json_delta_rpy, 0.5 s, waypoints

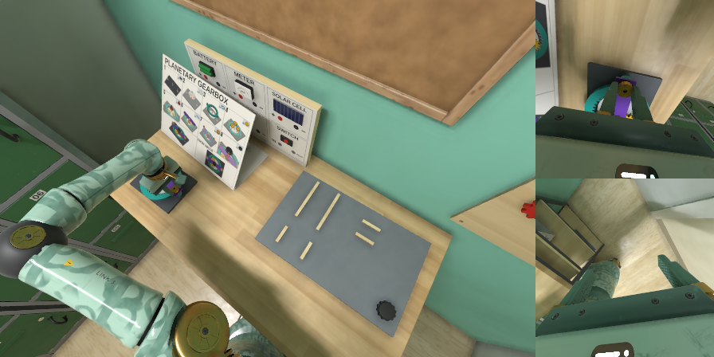R 505 -403 187, 0 0 -100, 0 -100 0, 110. L 122 681 59, -1 1 -100, -89 -45 0, 24. Camera 275 229 776, 18 41 -89, 88 -46 -4

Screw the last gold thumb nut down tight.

{"right": {"position": {"x": -0.1, "y": -0.3, "z": 0.1}}, "left": {"position": {"x": 0.5, "y": -0.9, "z": -1.3}, "rotation": {"roll": -0.8, "pitch": -0.1, "yaw": -63.8}, "grip": 0.06}}
